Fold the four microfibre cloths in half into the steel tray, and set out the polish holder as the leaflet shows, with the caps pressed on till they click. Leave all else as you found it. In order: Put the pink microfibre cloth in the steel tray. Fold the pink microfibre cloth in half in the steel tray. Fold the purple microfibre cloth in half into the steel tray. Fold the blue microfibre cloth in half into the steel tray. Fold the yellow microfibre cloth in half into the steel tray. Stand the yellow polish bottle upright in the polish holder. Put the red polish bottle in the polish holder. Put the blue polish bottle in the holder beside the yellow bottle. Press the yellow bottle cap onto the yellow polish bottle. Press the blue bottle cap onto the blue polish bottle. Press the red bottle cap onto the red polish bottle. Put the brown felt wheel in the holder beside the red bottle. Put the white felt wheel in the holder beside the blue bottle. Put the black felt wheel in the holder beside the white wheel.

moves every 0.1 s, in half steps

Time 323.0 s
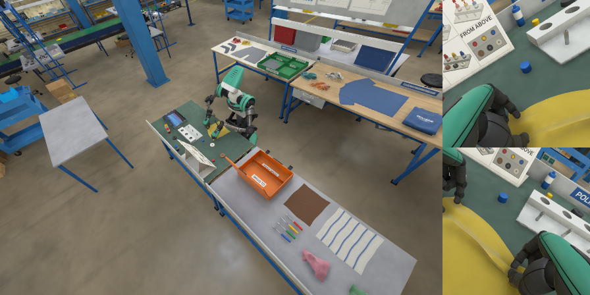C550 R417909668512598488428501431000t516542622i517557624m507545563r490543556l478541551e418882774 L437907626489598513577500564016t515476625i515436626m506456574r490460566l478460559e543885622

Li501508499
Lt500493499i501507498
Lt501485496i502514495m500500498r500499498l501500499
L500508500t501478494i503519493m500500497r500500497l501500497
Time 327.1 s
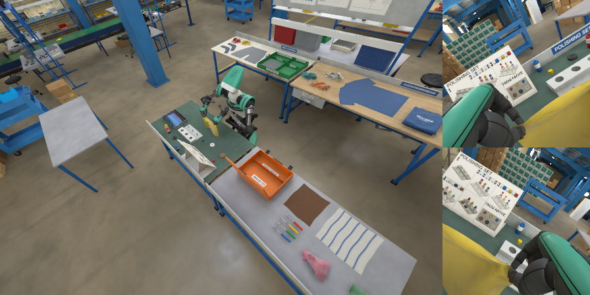C550 R414856665494595469433473431000t516542622i516557624m507545562r490543556l478541551e407869760 L446855630468595497576527559000t514465624i517451624m506455562r490457556l478458551e537871612

R489448491492500506500 L489448491493500508500
R489450491492500506500 L489450488495500509500
R489452491493500508500 L488452487495500509500
R489458491493500508500 L489458488493500508500
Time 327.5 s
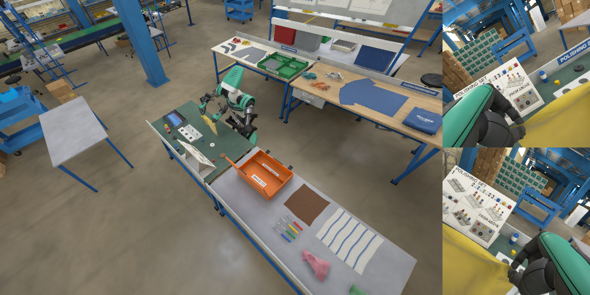C550 R412845663489593464434466432000t516542622i516557624m507545562r490543556l478541551e405865755 L444844627463593494575534557000t514465624i517451624m506455562r490457556l478458551e532867610

R492470493495500506500 L491470492
R494482498 L494482495497500503500
hold
hold
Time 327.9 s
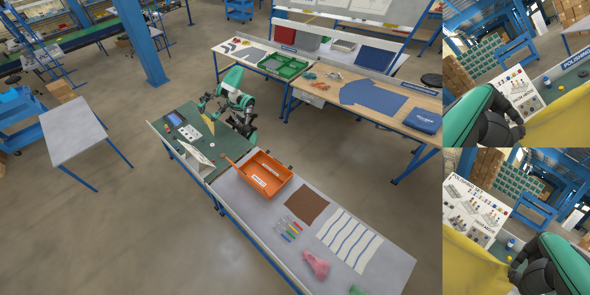C550 R410841662487592462435463433000t516542622i516557624m507545562r490543556l478541551e404864753 L442840626461592491574537556000t514465624i517451624m506455562r490457556l478458551e530865610

hold
hold
hold
hold
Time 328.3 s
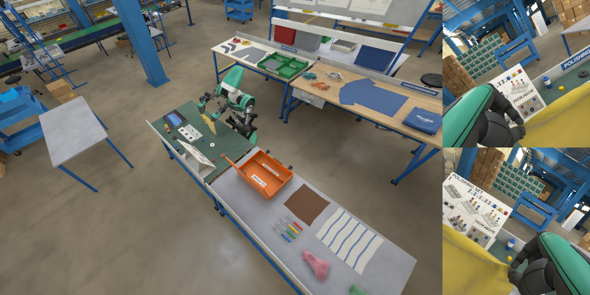C550 R410841662487592462435463433000t516542622i516557624m507545562r490543556l478541551e404864753 L442840626461591491574537556000t514465624i517451624m506455562r490457556l478458551e530865610

hold
hold
hold
hold
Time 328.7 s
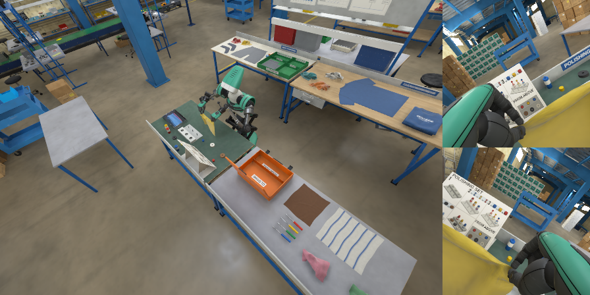C550 R410841662487592462435463433000t516542622i516557624m507545562r490543556l478541551e404864753 L442840626461591491574537556000t514465624i517451624m506455562r490457556l478458551e530865610

hold
hold
hold
hold
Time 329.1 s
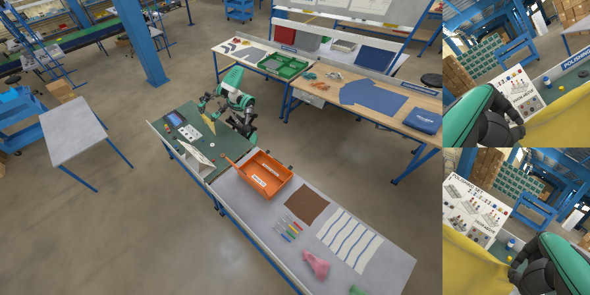C550 R410841662487592462435463433000t516542622i516557624m507545562r490543556l478541551e404864753 L442840626461591491574537556000t514465624i517451624m506455562r490457556l478458551e530865610

hold
hold
hold
hold
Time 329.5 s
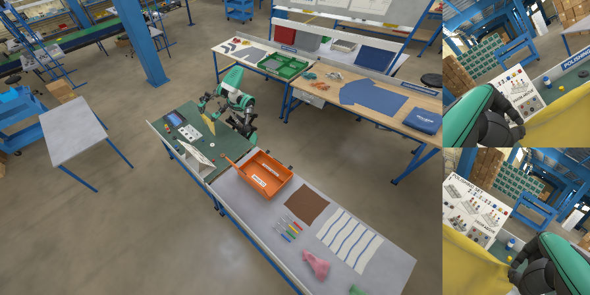C550 R410841662487592462435463433000t516542622i516557624m507545562r490543556l478541551e404864753 L442840626461591491574537556000t514465624i517451624m506455562r490457556l478458551e530865610

hold
hold
hold
hold
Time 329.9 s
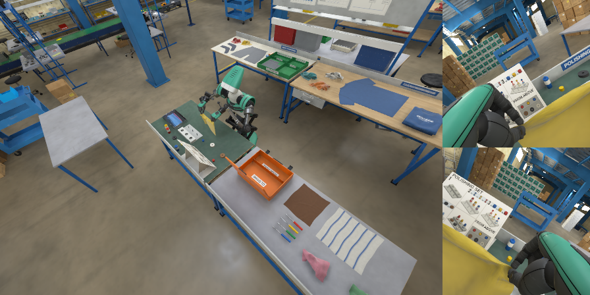C550 R410841662487592462435463433000t516542622i516557624m507545562r490543556l478541551e404864753 L442840626461591491574537556000t514465624i517451624m506455562r490457556l478458551e530865610

hold
hold
hold
hold
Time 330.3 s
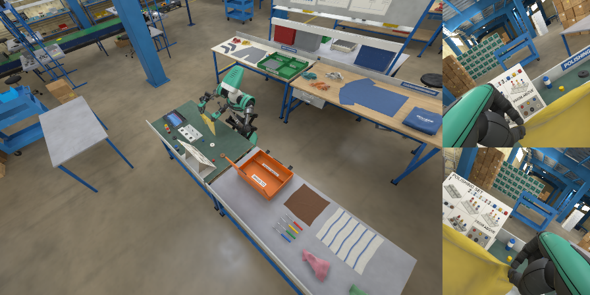C550 R410841662487592462435463433000t516542622i516557624m507545562r490543556l478541551e404864753 L442840626461591491574537556000t514465624i517451624m506455562r490457556l478458551e530865610

hold
hold
hold
hold
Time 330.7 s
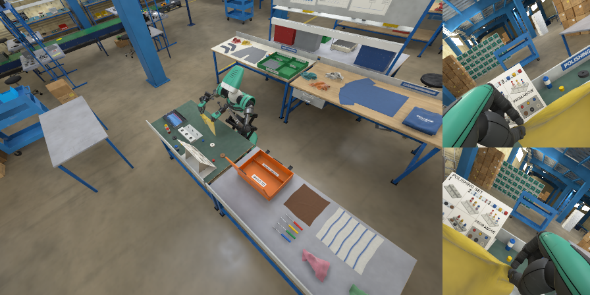C550 R410841662487592462435463433000t516542622i516557624m507545562r490543556l478541551e404864753 L442840626461591491574537556000t514465624i517451624m506455562r490457556l478458551e530865610

hold
hold
B500498500
B500494500
B500487500
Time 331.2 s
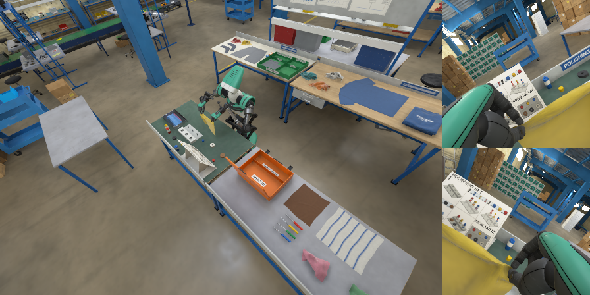C550 R409841663487592462435463433000t516542622i516557624m507545562r490543556l478541551e403864754 L441840627460591491574537556000t514465624i517451624m506455562r490457556l478458551e530865611

B500480501
B500474501
B500468500
B500462500
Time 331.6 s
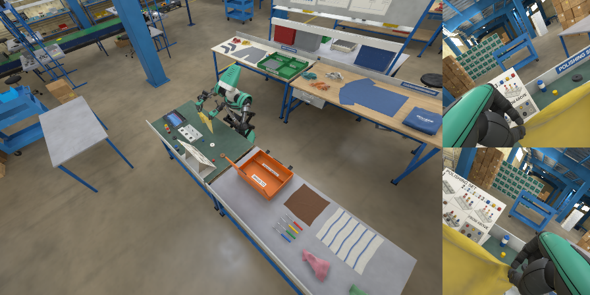C550 R401841672487592462436463433000t516542622i516557624m507545562r490543556l478541551e396864762 L433840636460591491574537556000t514465624i517451624m506455562r490457556l478458551e523865619

B500457501
B500453501
B500448501
B500444501
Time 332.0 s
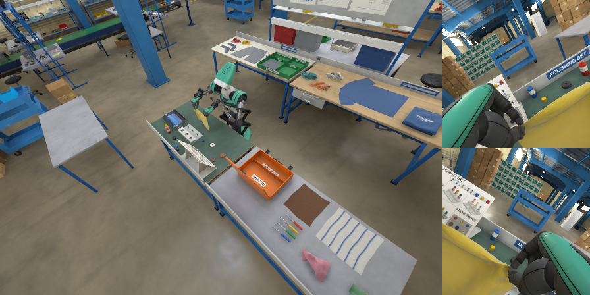C550 R387841687487592462436463433000t516542622i516557624m507545562r490543556l478541551e383864777 L419840651460591491573537557000t514465624i517451624m506455562r490457556l478458551e510865634

B500440501
B500438501
B500436501
B500435501
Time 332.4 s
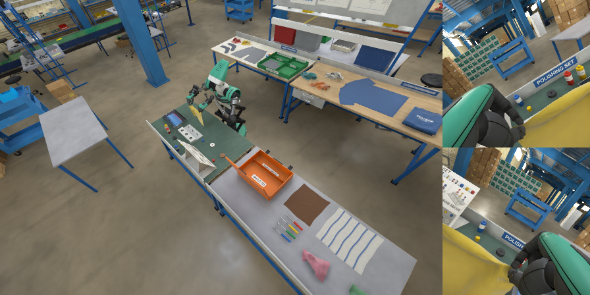C550 R369841707487592462436463433000t516542622i516557624m507545562r490543556l478541551e365864796 L401840671461591491573537557000t514465624i517451624m506455562r490457556l478458551e492865653

B500433502
B500433502
B500434501
B500435501
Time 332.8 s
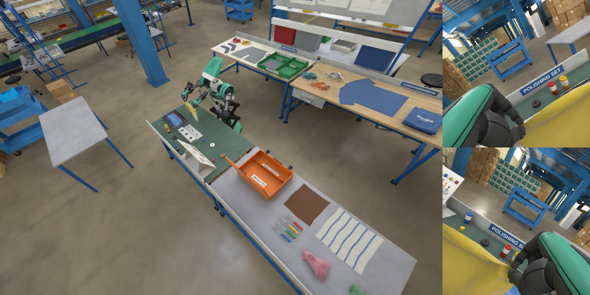C550 R350841728487592462436463432000t516542622i516557624m507545562r490543556l478541551e346864817 L382840692461591491573537557000t514465624i517451624m506455562r490457556l478458551e474865675

B500437501
B500440501
B500443501
B500446501
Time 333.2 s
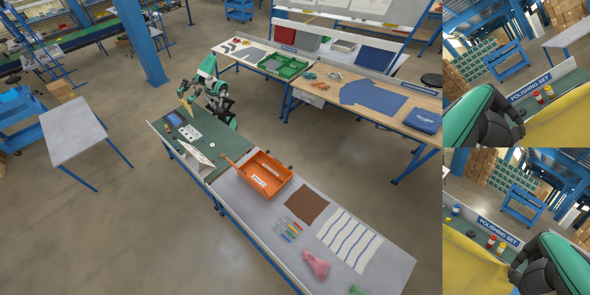C550 R333841747488592462436463432000t516542622i516557624m507545562r490543556l478541551e328864836 L366840711461592491573537557000t514465624i517451624m506455562r490457556l478458551e456865694

B500450501
B500455501
B500460501
B500466500
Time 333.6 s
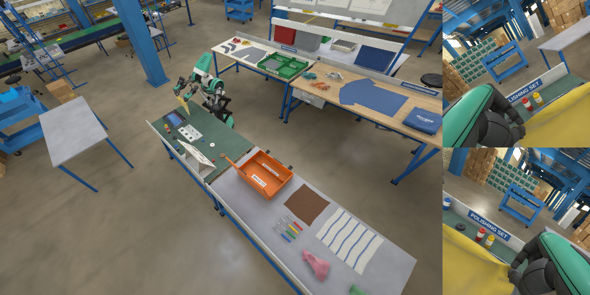C550 R321841760488592462437463432000t516542622i516557624m507545562r490543556l478541551e314864850 L353840725461592490573537558000t514465624i517451624m506455562r490457556l478458551e443865709

B500472500
B500478500
B500484500
B500490500
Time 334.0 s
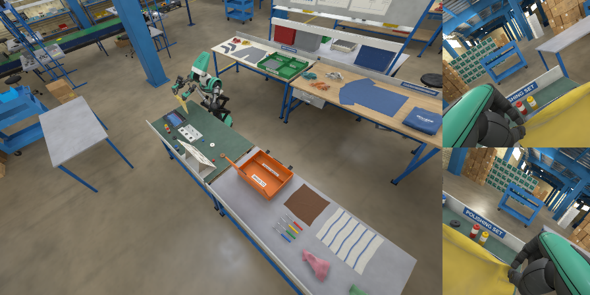C550 R315841767488592462437463432000t516542622i516557624m507545562r490543556l478541551e308864857 L347840731461592490573537558000t514465624i517451624m506455562r490457556l478458551e436865716

hold
hold
hold
hold
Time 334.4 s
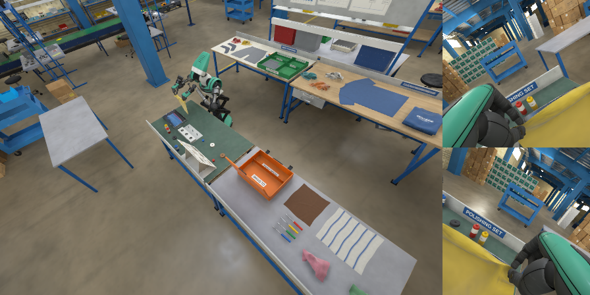C550 R315841767488592462437463432000t516542622i516557624m507545562r490543556l478541551e307864858 L347840731461591491573537558000t514465624i517451624m506455562r490457556l478458551e436865717

hold
hold
hold
hold
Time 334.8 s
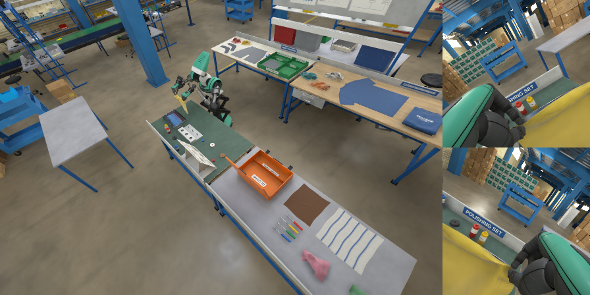C550 R315841767488592462437463432000t516542622i516557624m507545562r490543556l478541551e307864858 L347840731461591491573537558000t514465624i517451624m506455562r490457556l478458551e436865717

hold
R497500497 L496498499
R493502496 L491496495
R487504491 L484494491
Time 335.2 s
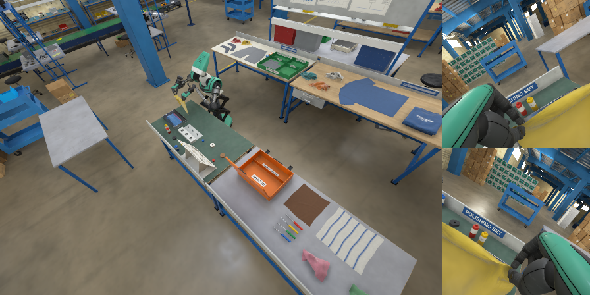C550 R314841766488592462437463432000t516542622i516557624m507545562r490543556l478541551e307864858 L346840730461591491573537558000t514465624i517451624m506455562r490457556l478458551e435865717

R482508487501502499500 L480494487
R479508484 L475492486501502499500
R478506483500502500500 L475492486
R477506484 L475492486
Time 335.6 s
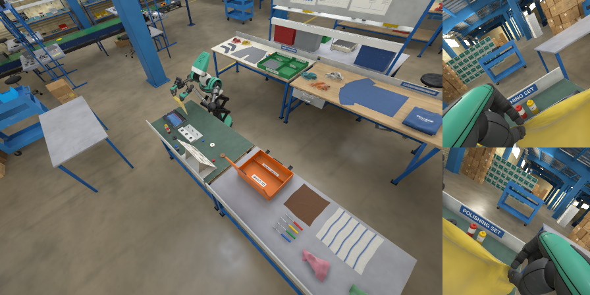C550 R309843762488592463435464433000t516542622i516557624m507545562r490543556l478541551e307864857 L340838727462592492574536557000t514465624i517451624m506455562r490457556l478458551e432863717

R478508485500502500500 L477492487
R485506489 L483492490
R493502493 L490496493
R497500497
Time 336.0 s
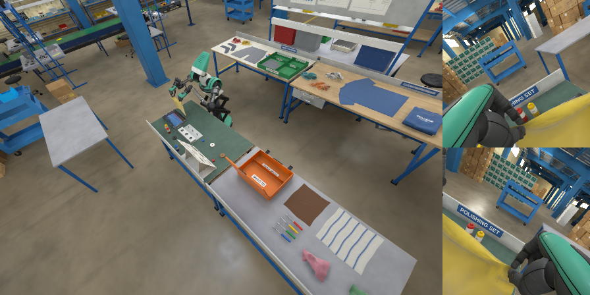C550 R306844760488592463435464433000t516542622i516557624m507545562r490543556l478541551e307864856 L337837725462592492574536557000t514465624i517451624m506455562r490457556l478458551e429862717

L500498500
hold
hold
hold
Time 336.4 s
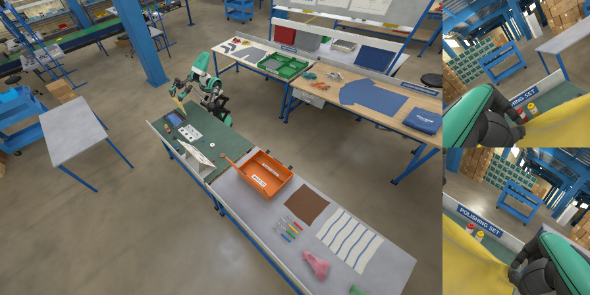C550 R306844760487592463435464433000t516542622i516557624m507545562r490543556l478541551e307864857 L337837725461592491574536557000t514465624i517451624m506455562r490457556l478458551e429862717

hold
hold
hold
hold
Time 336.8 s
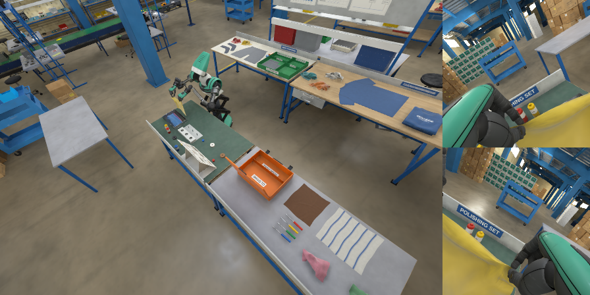C550 R306844760487592463435464433000t516542622i516557624m507545562r490543556l478541551e307864857 L337837725461592491574536557000t514465624i517451624m506455562r490457556l478458551e429862717

hold
hold
hold
hold
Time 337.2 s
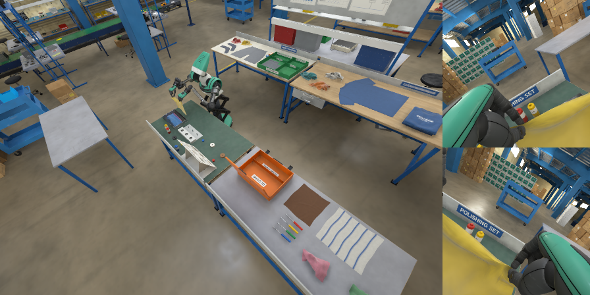C550 R306844760487592463435464433000t516542622i516557624m507545562r490543556l478541551e307864857 L337837725461592491574536557000t514465624i517451624m506455562r490457556l478458551e429862717

hold
hold
hold
hold
